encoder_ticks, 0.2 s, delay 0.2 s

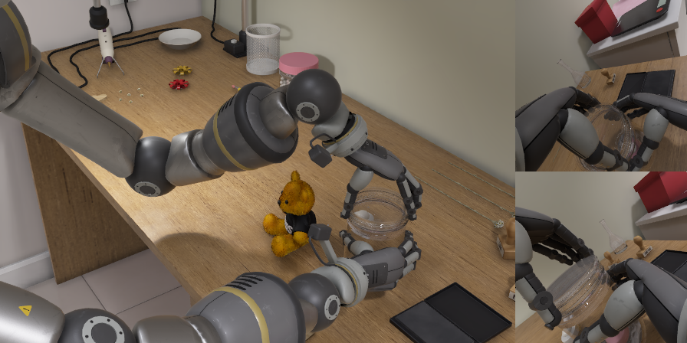R joints 88 -2 -87 49 -135 -8 -78, 755 244 74, -7 97 -21, 100 7 0, 79, tips 13 -12 103, 17 80 105, 3 80 105, -10 79 102, -23 75 92. L joints 64 19 -11 97 15 -92 18, 750 241 121, 1 0 -100, -99 -11 -1, 81, tips 16 7 104, 17 -87 105, 2 -89 105, -12 -87 102, -24 -82 89. Torso joints 145. Camera 710 -566 692, -14 83 -54, 99 16 -1
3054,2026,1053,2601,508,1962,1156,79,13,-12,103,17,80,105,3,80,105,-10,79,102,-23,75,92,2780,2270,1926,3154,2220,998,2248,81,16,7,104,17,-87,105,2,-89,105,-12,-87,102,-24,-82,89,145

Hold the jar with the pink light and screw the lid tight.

3062,2026,1048,2601,510,1964,1162,64,12,27,103,17,49,103,3,61,103,-10,69,102,-23,75,92,2773,2305,1934,3132,2367,1047,2080,67,15,-39,101,17,-60,108,3,-72,106,-11,-80,103,-24,-82,89,143
